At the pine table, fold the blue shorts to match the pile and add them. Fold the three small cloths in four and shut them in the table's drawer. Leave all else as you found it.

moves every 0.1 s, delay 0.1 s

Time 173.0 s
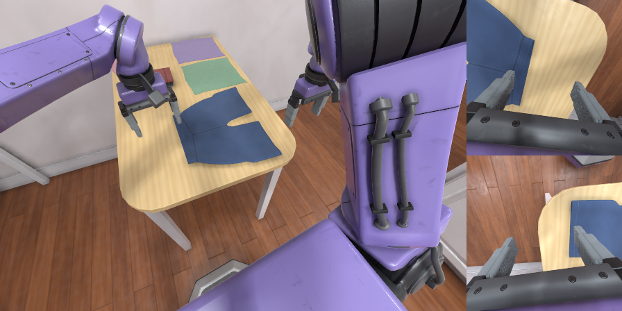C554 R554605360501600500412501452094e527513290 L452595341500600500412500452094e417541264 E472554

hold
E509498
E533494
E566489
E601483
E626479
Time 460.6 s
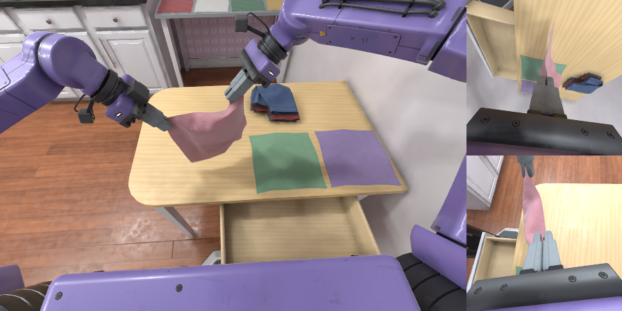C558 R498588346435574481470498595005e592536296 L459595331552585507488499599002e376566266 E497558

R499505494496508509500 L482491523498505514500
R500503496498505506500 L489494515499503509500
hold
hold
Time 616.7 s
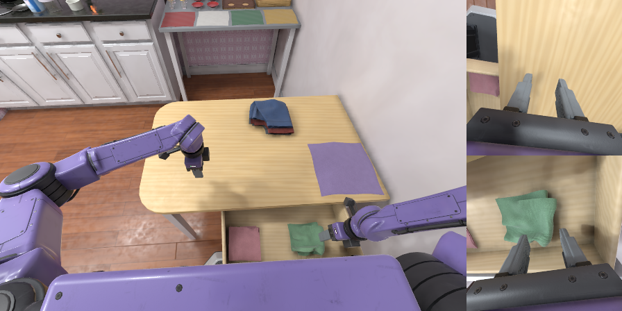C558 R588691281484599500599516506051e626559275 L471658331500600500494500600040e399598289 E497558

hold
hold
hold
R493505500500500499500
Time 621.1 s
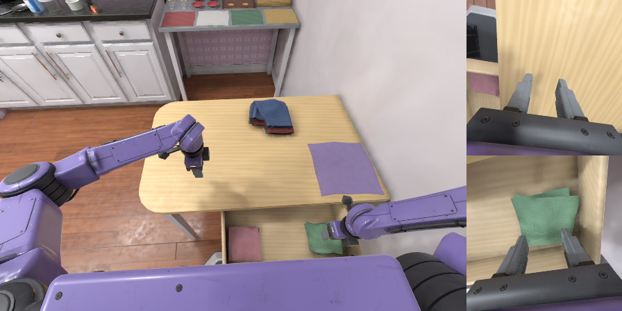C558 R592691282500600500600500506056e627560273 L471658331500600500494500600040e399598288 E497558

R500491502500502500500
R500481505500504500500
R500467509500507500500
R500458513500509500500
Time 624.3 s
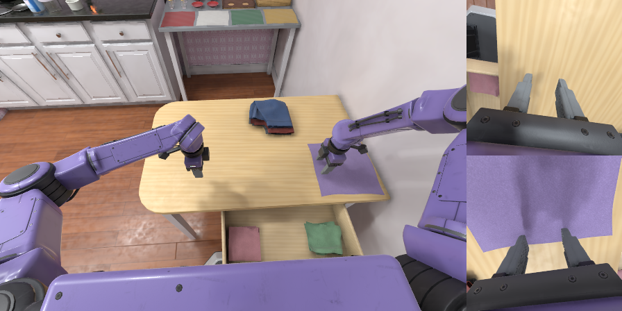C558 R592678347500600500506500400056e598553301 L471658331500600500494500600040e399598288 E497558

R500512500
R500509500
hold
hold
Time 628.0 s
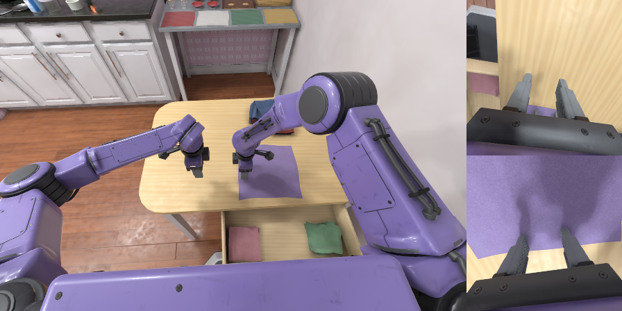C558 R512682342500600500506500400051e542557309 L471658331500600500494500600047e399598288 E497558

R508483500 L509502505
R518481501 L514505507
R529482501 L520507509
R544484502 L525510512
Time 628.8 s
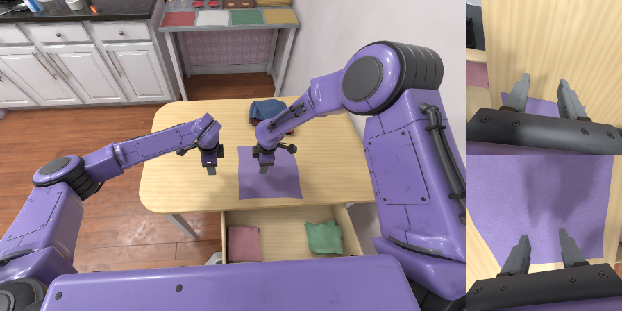C558 R532672344500600501506501400048e555546308 L483663337499600500494500600046e410601294 E497558

R564493502 L540515512
R554496502 L539513509
R545499501 L538512507
R537501501 L538511505
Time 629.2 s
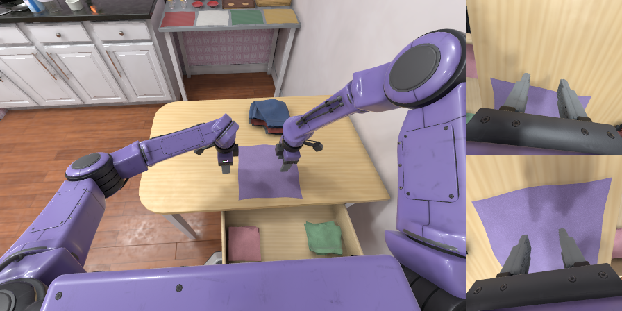C558 R552670345499600501507501400048e569543306 L495668341499600500494500600046e422603298 E497558

R531503501 L537510503
R524504501 L533508501
R517504501 L526506500
L517504500
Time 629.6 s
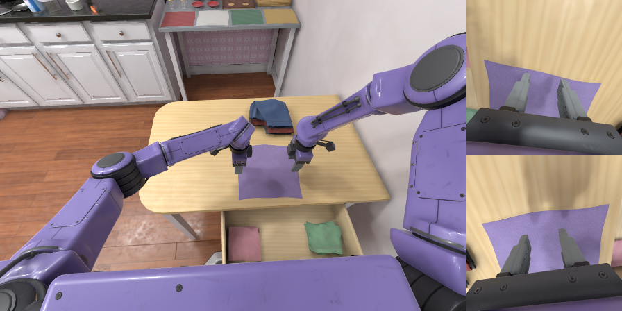C558 R561671345500600500506500400048e577543306 L507671342499600500494500600046e434605300 E497558

R504501500
hold
hold
L500499500
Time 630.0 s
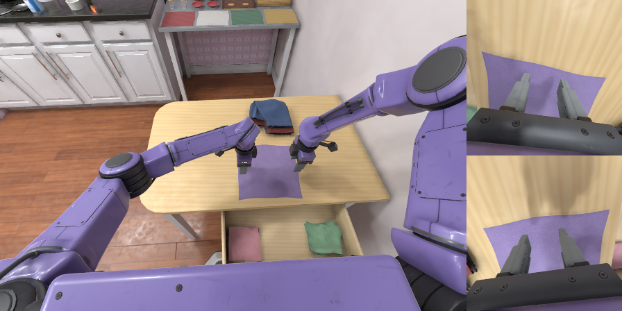C558 R563671345500600500506500400048e579544306 L510672342499600500494500600046e439605300 E497558

hold
hold
R501508501500501500500 L500508501
R503516501 L500516502500501500500
R505523501499502500500 L501523503
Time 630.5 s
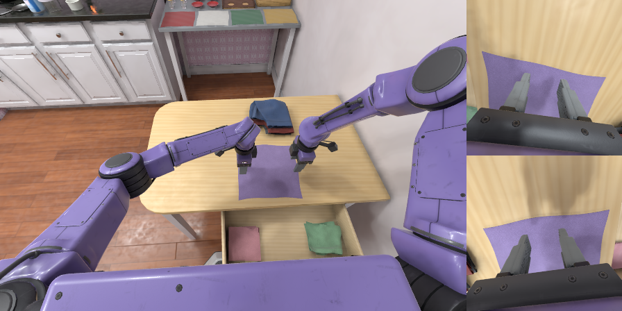C558 R563672345500600501506501400048e578544306 L510672342500600500494500600046e439605300 E497558

R505525501 L502525504
R504522501 L501522503500501500500
R502518500 L500518501
R500513500 L500514500
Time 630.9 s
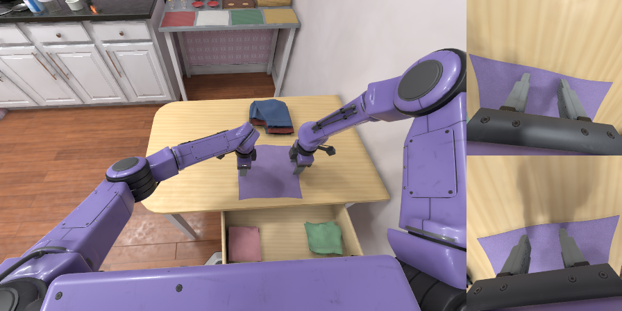C558 R565679346500600499505499400048e578550308 L510679343499600500495500600046e442608298 E497558

R500510499 L499510499
R500506500 L500506500
L500503500
R500502500500500500497
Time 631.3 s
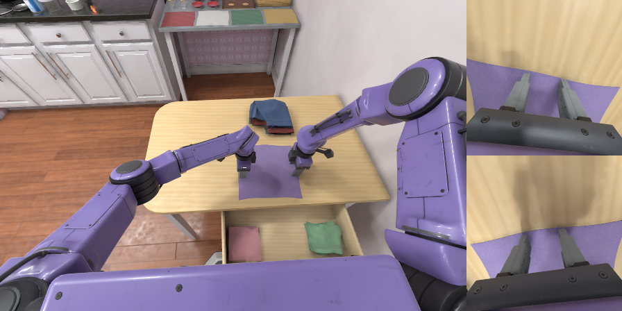C558 R565683346500600500505500400047e578553309 L510683343500600500496500600046e443610297 E497558

hold
hold
hold
hold
R500502499500500500493 L500502500499500500490
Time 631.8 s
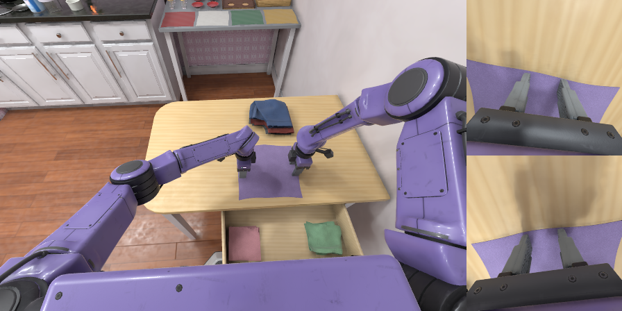C558 R565683346500600500505500400045e578553310 L510683344500600500496500600046e443610298 E497558

L500502500499500500490
hold
hold
R500502500500500500492 L500502500500500500493
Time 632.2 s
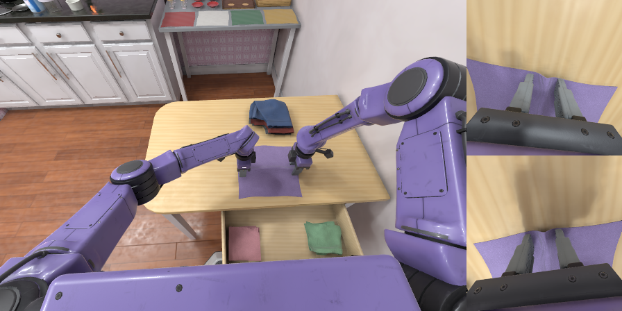C558 R565683346500600500505500400038e578553310 L510683344500600500496500600037e443610298 E497558

hold
R500502500500500500492 L500502500500500500493
hold
R500502500499501500493 L500502501500500500492
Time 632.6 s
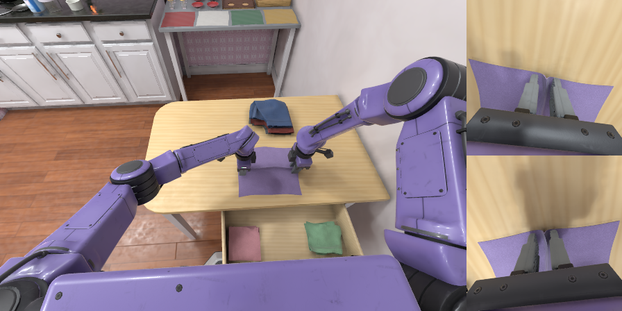C558 R565683346500600501505501400022e578553310 L511683344500600500496500600023e443610298 E497558

hold
R501502500499500500493 L500502500500500500494
R501502500500500500500
hold
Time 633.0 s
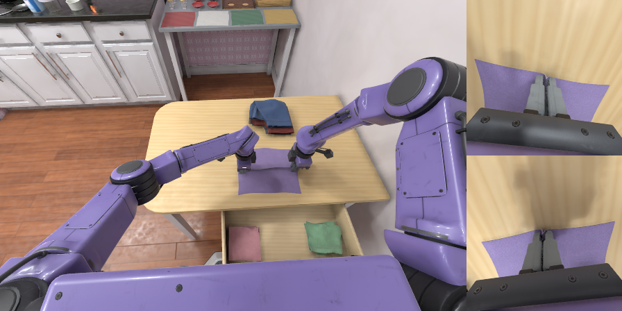C558 R565683346500600500504500400007e578553310 L511683344500600500496500600008e443610298 E497558

hold
hold
hold
R500502500500500500495 L500502500499500500495
hold
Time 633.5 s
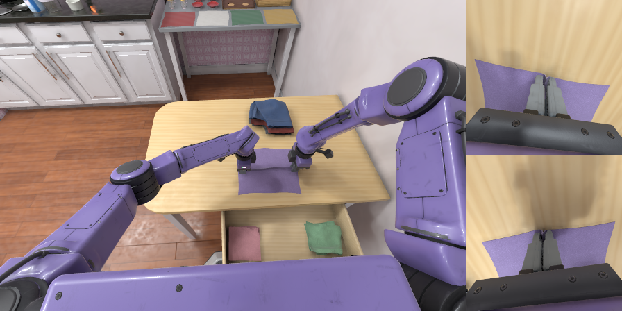C558 R565683346500600500504500400007e578553310 L511683344500600500496500600008e443610298 E497558

hold
hold
L500501500500500500500
hold
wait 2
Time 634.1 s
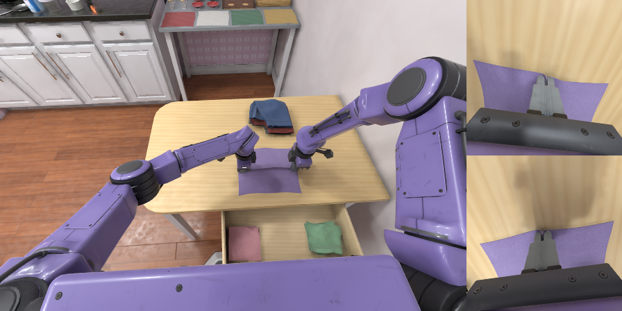C558 R565683346500600500505500400003e577553310 L511683344500600500496500600003e443610298 E497558

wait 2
R501495500 L500495500
R500488500 L500487501
R500476501 L499476501
R499467501 L499467502
R499462501 L498463501
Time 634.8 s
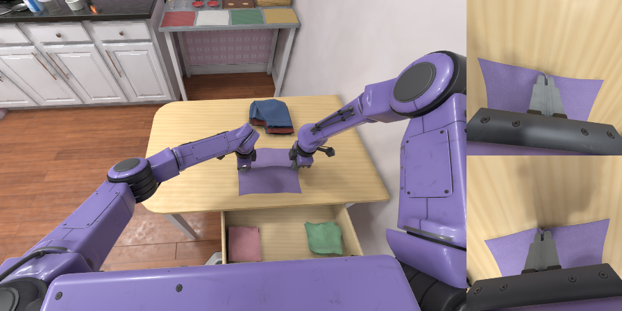C558 R565679346500600500504500400003e578551308 L510678343500600500496500600003e442608298 E497558

R499462502 L499462503
R498463506500500500500 L497462506501500500500
R496463510501500501500 L496463510
R493464517 L493464516502499500500
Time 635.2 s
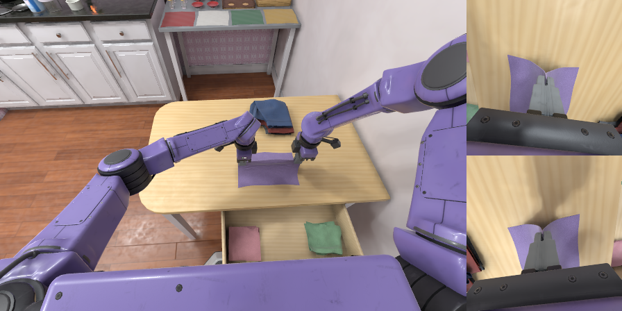C558 R564667347500600501504501400003e579542304 L510666345500600500496500600003e439603301 E497558

R491465521502499500500 L491466520502499500500
R489470524502499500500 L489470523503499500500
R489475525503499500500e499496498 L489475524
R488482524503499500500 L489481522503500501500
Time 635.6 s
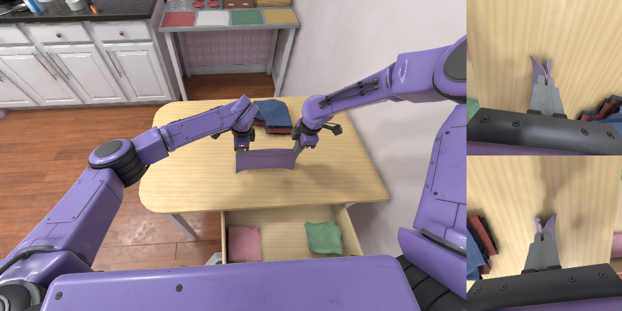C558 R562656353500600503505503400003e580537301 L507656351500600503495497600003e437597303 E497558

R489486522504499500500 L489486520504499501500
R490493515505499500500 L490493513506499501500e494500500
R491499508506500501500 L491499506507499500500
R493507499508500501500 L493508497508500500500
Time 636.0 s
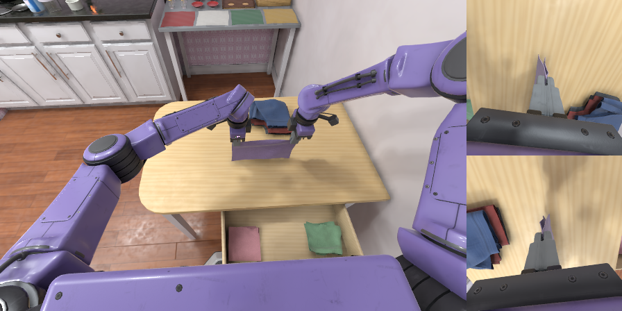C558 R558652360500600507506507400003e579536301 L504652357499600507494493600003e436594304 E497558

R495514491510500501500 L494515491509500500500
R497520485511500500500 L496520486510500501500
R498522482512500500500 L498522482511500501500
R499524478512500500500 L500524477512500501500
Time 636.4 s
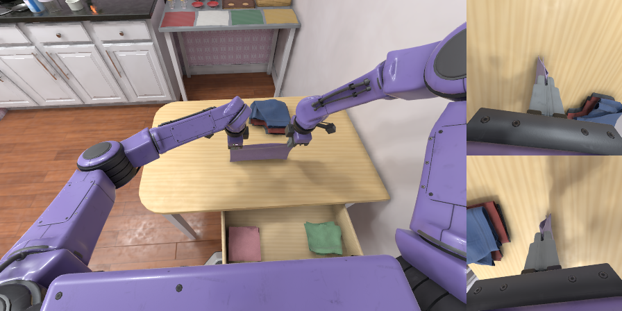C558 R556656357499599517506517402003e575535301 L502656354499599517494483598003e431598302 E497558

R500524474512500500500 L501524474512500500500
R501524471512500500500 L502525471512500500500
R502524470513500501500 L502524470513500500500
R502523470514500501500 L502524470513500501500
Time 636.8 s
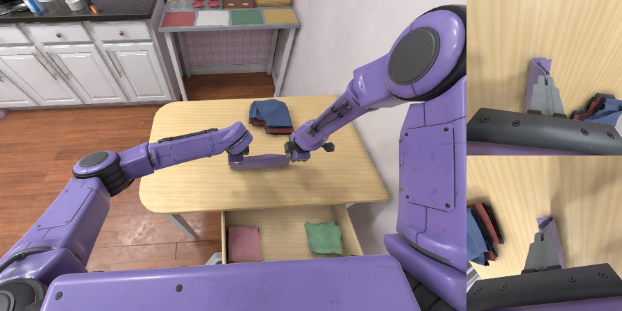C558 R556664349498595530506530405003e562534302 L502664346498595530494470595003e426603299 E497558

R502522471514500501500e440525501 L502523470514500501500
R502521471515500501500e452528502 L502522470514500501500
R502520472515500500500e468531505 L501521470514500501500
R503519473514500500500e478531507 L502519471513500501500
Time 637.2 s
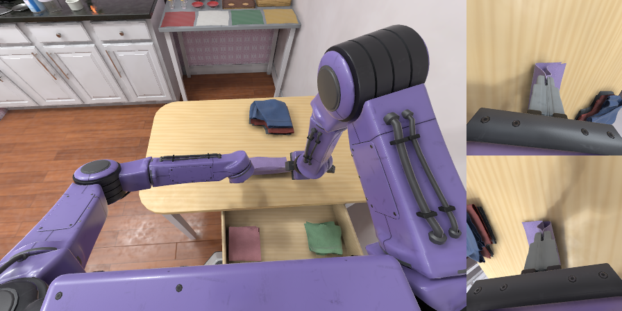C558 R557672340497590543505543410003e542540302 L503671337497590544495456590003e424608296 E497558

R503517474513500500500e488531509 L502517472512500501500
R502515475513500500500e496530511 L502516474512501500500e502516491
R502514476512500500500e502530512 L501514476511501500500e501520488
R502511480510500500500e505526511 L501512480510500500500e501520487
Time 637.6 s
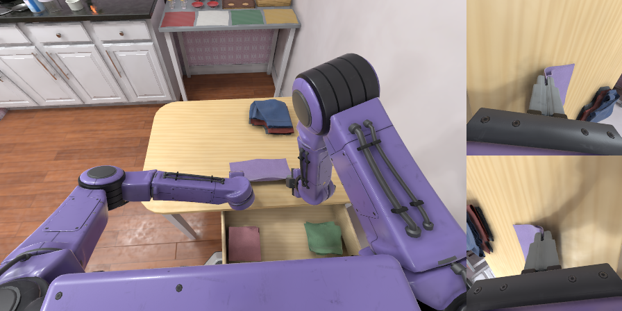C558 R558677331496583556505556417003e537550304 L503677328496583556495444583003e424611294 E497558

R502508484508501500500e506521509 L501508484508500500500e502516489
R501504490 Le502510493
R500502495 L500502495
hold
